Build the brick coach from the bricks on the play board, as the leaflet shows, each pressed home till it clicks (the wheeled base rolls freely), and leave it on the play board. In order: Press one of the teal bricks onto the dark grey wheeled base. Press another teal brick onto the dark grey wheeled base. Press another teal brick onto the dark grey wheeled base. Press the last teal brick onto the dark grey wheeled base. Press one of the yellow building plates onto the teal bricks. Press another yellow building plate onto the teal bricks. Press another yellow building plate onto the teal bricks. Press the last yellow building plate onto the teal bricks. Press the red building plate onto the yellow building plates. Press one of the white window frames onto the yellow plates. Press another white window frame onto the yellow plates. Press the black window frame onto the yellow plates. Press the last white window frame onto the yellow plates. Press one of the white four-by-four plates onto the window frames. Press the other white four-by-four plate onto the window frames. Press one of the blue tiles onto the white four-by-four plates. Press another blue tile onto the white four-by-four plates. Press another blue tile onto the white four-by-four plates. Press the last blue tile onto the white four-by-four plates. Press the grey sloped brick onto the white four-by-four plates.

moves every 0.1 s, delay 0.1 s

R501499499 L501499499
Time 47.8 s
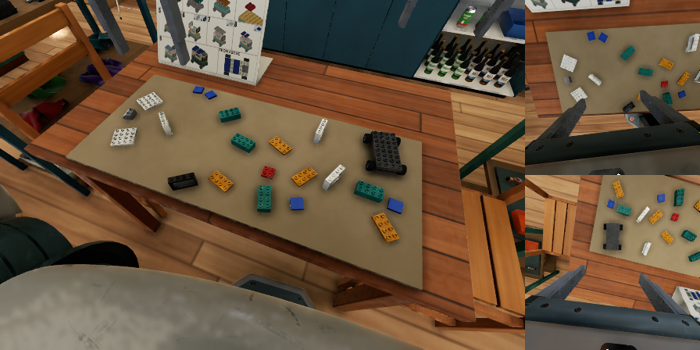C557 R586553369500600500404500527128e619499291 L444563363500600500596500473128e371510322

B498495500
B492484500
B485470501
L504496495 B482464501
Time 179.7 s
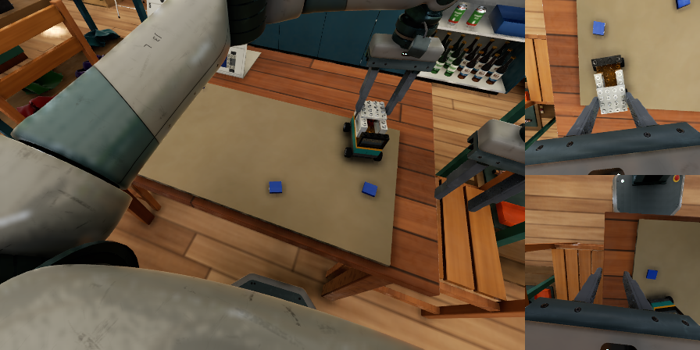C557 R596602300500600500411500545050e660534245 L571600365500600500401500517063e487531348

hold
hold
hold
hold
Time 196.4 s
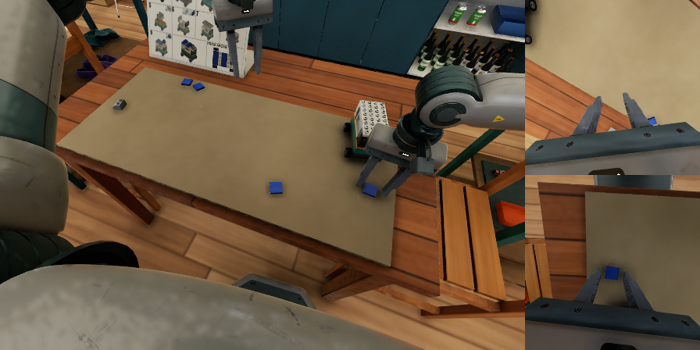C557 R567621318500600500411500545050e643540283 L482597400500600499407500463050e410531352

L420543545501486500500e472527494
L421543545501486500500e479526495
L428540541501487501500
L438536535501489501500
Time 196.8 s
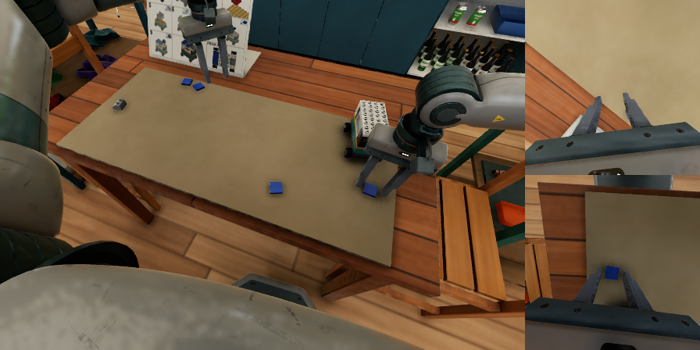C557 R567621318500600500411500545050e643540283 L457611415501600499414500449050e401539350

L456527524501492501500
L474518515501495500500
L489509506
hold
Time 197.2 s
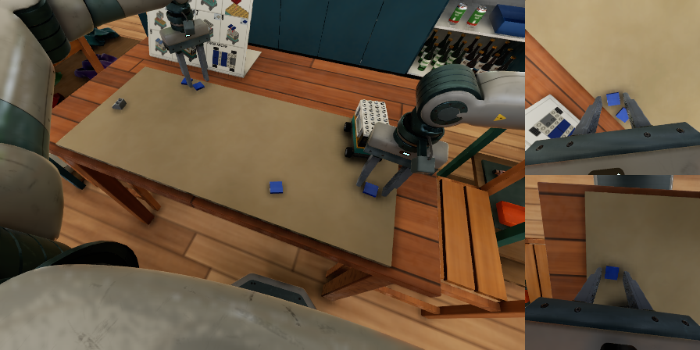C557 R567621318500600500411500545050e643540283 L443620423501600499419500442050e400544350

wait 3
L500499499
R501500499 L501499499
L502499499
R502500499
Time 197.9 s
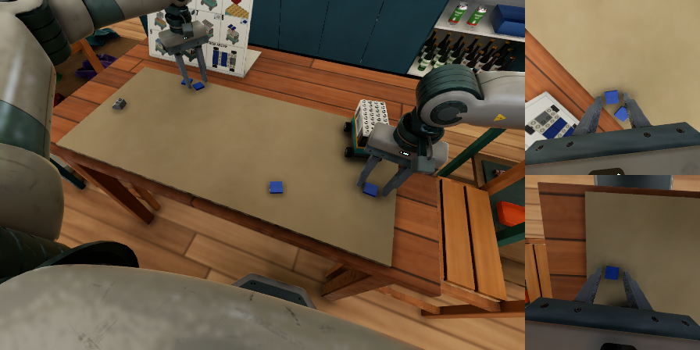C557 R567621318500600500411500545050e643540283 L442621424500600500419500441050e400544350

hold
R501499499
hold
hold
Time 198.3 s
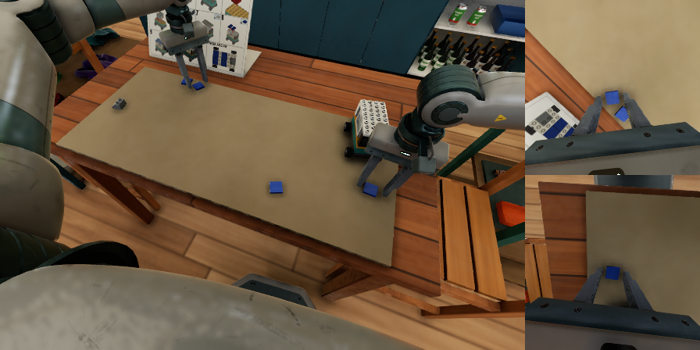C557 R567621318500600500411500545050e643540283 L442621424500600500419500441050e400544350

L500503498
L501506498
L500507498
L500505499
hold
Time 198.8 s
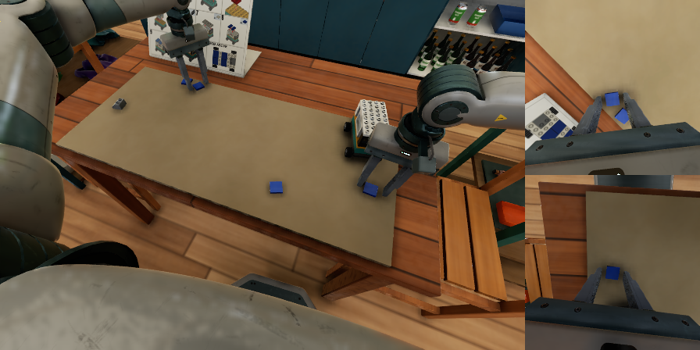C557 R567621318500600500411500545050e643540283 L443623424500600500419500441050e400545350

hold
hold
L501499499500500500460
L501499499500500500460
L500499499500500500461
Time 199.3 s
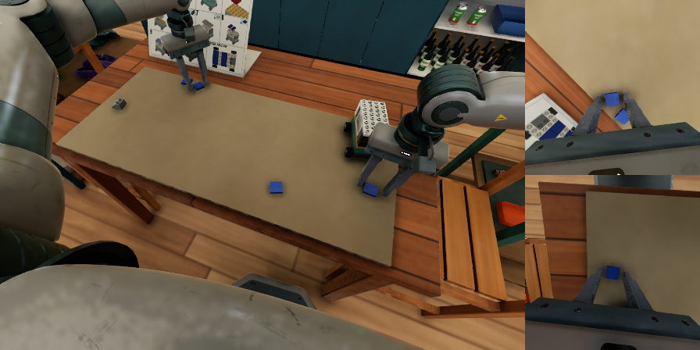C557 R567621318500600500411500545050e643540283 L443623424500600500419500441031e400545350

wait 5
L501498499
L501495499
L501492498
L502485498
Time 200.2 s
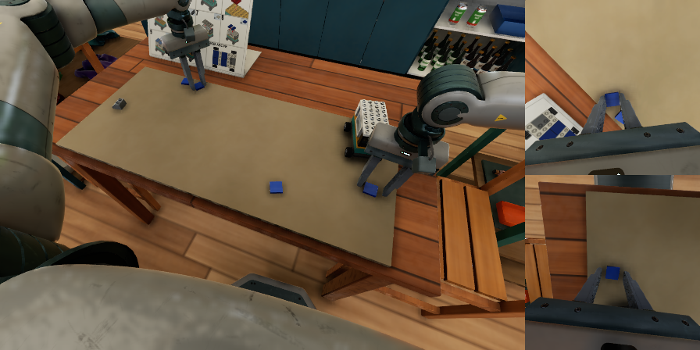C557 R567621318500600500411500545050e643540283 L443623424500600500419500441031e400545350

L507480496500501500500
L521475490500504500500e508486503
L538473482500507501500
L557471474500511501500
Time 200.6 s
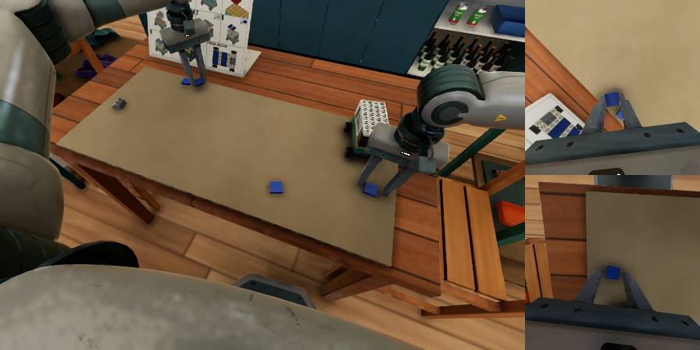C557 R567621318500600500411500545050e643540283 L446617422501600500418500443031e401541350

L571471469500513500500
L579471465500514500500e532485510
L582471464499515500500e540482511
L582471463499515500500e545481511
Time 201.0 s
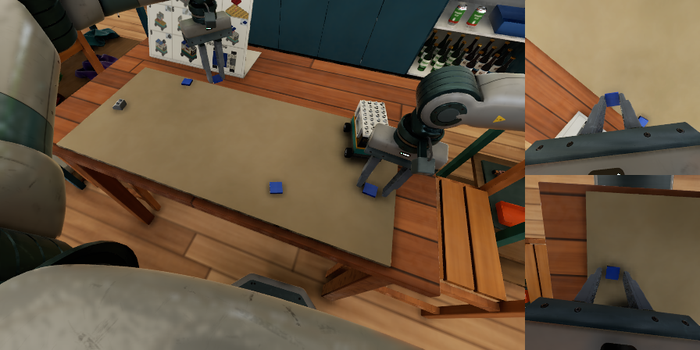C557 R567621318500600500411500545050e643540283 L468609413500600501411500455031e409536353

L582471463499515500500e550484511
L582471463500515499500e552486510
L583471463500515499500e556486508
L582471463500515499500e561484506
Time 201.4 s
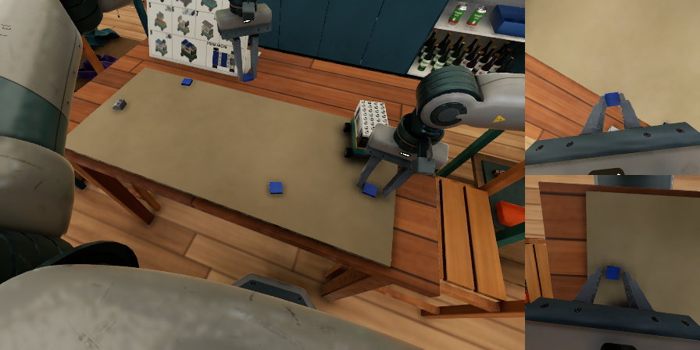C557 R567621318500600500411500545050e643540283 L494600401500600500404500471031e425530356

L582472463500515500500e565484503
L582473463500515500500e568485500
L582475463500515500500e572488497
L582482463500515499500e573492494
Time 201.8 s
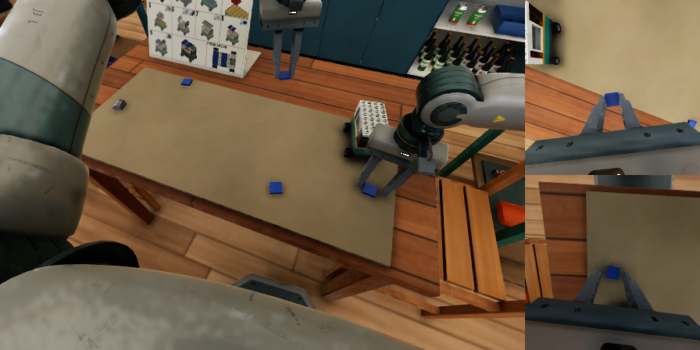C557 R567621318500600500411500545050e643540283 L517592391499600500401499485031e440526356

L582488464500515499500e574496490
L582496464500515499500e577502487
L580502464500515499500e577504483
L573512467500513499500
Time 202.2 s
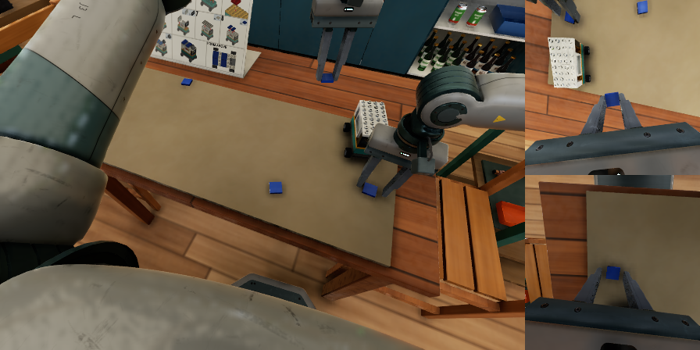C557 R567621318500600500411500545050e643540283 L547587379499600500400499504031e469524352

L562520472500511499500
L542522480501508499500
L524518488
L510510494
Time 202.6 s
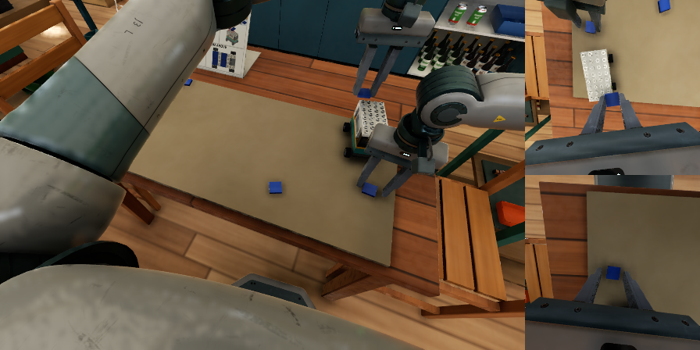C557 R567621318500600500411500545050e642540283 L566593370499600500401499516031e484528348

hold
L500501499
hold
hold
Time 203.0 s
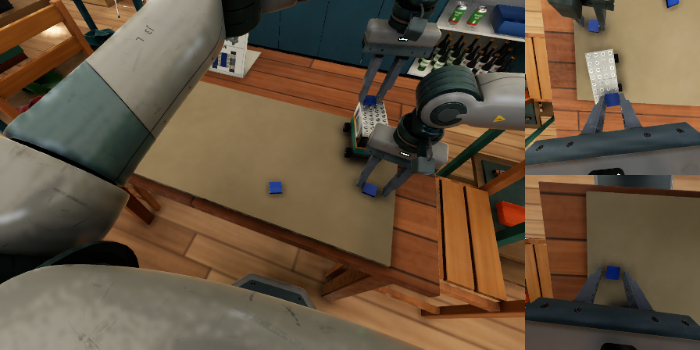C557 R567621318500600500411500545050e643540283 L568595369500600500401500517031e485529348

hold
hold
hold
L497499500
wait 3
